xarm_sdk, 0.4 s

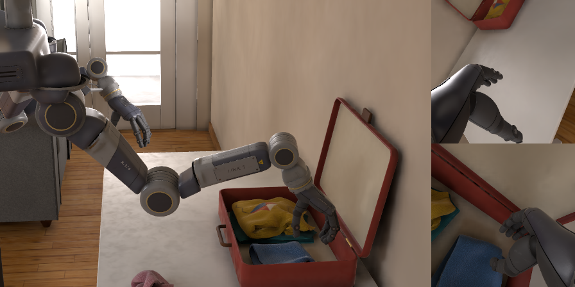R 625 -374 92, -14 4 -99, 96 -25 -15, 49, tips 15 15 124, 21 79 125, 4 79 125, -13 79 122, -28 81 109. L 360 312 122, 0 0 -100, -65 76 0, 96, tips 15 13 123, 21 -106 124, 4 -107 125, -13 -107 121, -28 -104 102. Base. Camera -143 -1621 858, 36 86 -35, 93 -38 2
right.set_servo_cartesian([625.0, -374.1, 92.3, -171.4, -0.1, 75.2])
right.set_gripper_position(436)
right.move_thumb(14.7, 14.8, 124.2)
right.move_index(21.1, 78.9, 125.1)
right.move_middle(3.8, 79.1, 125.2)
right.move_ring(-12.6, 79.3, 121.9)
right.move_little(-27.6, 81.4, 109.2)
left.set_servo_cartesian([360.2, 312.5, 122.4, 179.9, -0.2, -139.8])
left.set_gripper_position(850)
left.move_thumb(14.6, 12.5, 122.7)
left.move_index(21.1, -105.8, 124.1)
left.move_middle(3.8, -106.6, 125.1)
left.move_ring(-12.7, -107.1, 121.2)
left.move_little(-28.3, -104.2, 102.4)
base.move(0.0, 0.0, 0.0)

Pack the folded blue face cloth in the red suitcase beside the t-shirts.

right.set_servo_cartesian([618.0, -372.0, 118.9, -170.2, -0.3, 75.2])
right.set_gripper_position(438)
right.move_thumb(14.9, 15.0, 124.2)
right.move_index(21.1, 78.6, 125.1)
right.move_middle(3.9, 78.4, 125.1)
right.move_ring(-12.6, 78.7, 121.9)
right.move_little(-27.5, 81.0, 109.1)
left.set_servo_cartesian([360.2, 312.5, 122.3, 180.0, -0.2, -139.8])
left.move_middle(3.8, -107.2, 125.2)
left.move_little(-27.6, -104.2, 102.4)
base.move(0.0, 0.1, 0.0)
